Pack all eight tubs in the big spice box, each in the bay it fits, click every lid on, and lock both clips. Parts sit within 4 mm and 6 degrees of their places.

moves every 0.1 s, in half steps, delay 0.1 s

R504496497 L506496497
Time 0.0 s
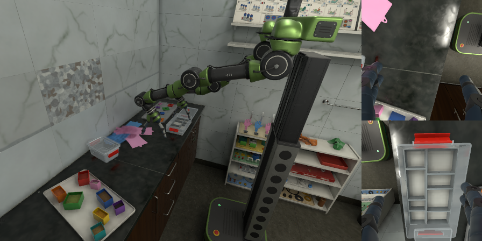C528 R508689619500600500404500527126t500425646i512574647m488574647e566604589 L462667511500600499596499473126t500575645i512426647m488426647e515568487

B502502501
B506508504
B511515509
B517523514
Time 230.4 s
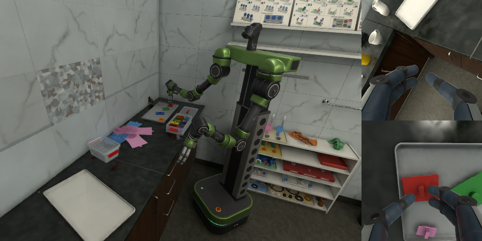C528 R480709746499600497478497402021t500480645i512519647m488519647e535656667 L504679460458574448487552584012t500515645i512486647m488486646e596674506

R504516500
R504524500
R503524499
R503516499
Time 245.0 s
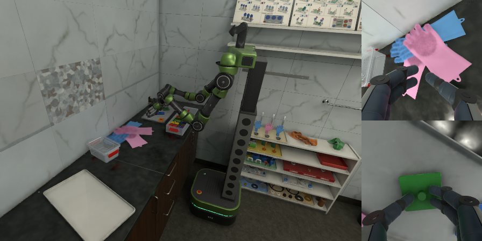C528 R469713721500600498524498403025t500478646i512521647m488521647e555662677 L442679597433574493550552569012t500515645i512486647m488486646e540674565

Rt500505500i500495500m500495500
Rt500506500
Ri500495500m500495500
Rt500506500i500494500m500495500
Rt500506500i500495500m500495500
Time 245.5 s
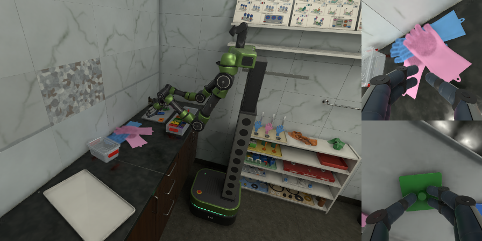C528 R469713721500600498524498403016t500483646i512516647m488516647e555662677 L442679597433574493550552569012t500515645i512486647m488486646e540674565

Rt500506500i500494500m500495500
Rt500501500i500494500m500494500
Rt500500499i500494500m500494500
Ri500499499m500494500
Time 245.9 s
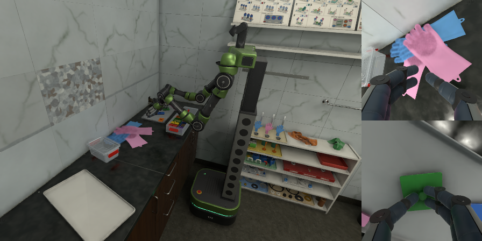C528 R469713721500600498524498403008t500486646i512511647m488511647e555662677 L442679597433574493550552569012t500515645i512486647m488486646e540674565

Rt500506498i500497498m500498499
Rt500511497i500495498m500497498
Rt500515495i500492497m500494496
Ri500491497m500493496
Rt500512495i500490496m500492496
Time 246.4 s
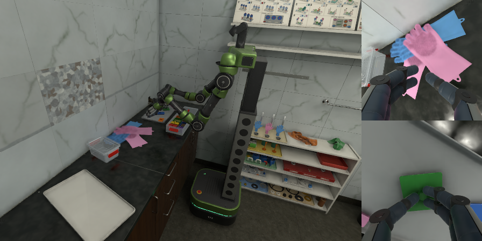C528 R469714721500600498524498403005t500488646i512510647m488509647e555662677 L442679597433574493550552569012t500515645i512486647m488486646e540674565

Rt500511495
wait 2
R503488499
R503472499
R501446498
R504424493500498500500
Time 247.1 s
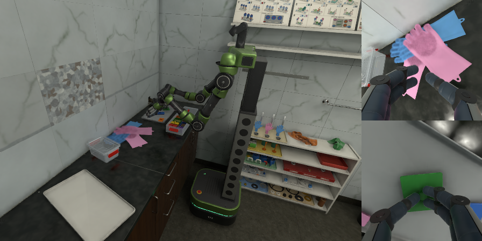C528 R469712721501600498524498403004t500488645i512510647m488509646e555662677 L442679597433574493550552569012t500515645i512486647m488486646e540674565

R512412470500490500500
R524414443500480500500
R537430406500468500500
R549448381500458500500
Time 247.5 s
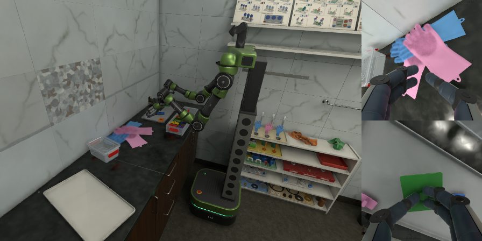C528 R470699717500600498529498404004t500488645i512510647m488509646e556663675 L442679597433574493550552569012t500515645i512486647m488486646e540674565

R555468361500452500500
R559482354500450500500
R558492352498450499500
R559498350498448499500
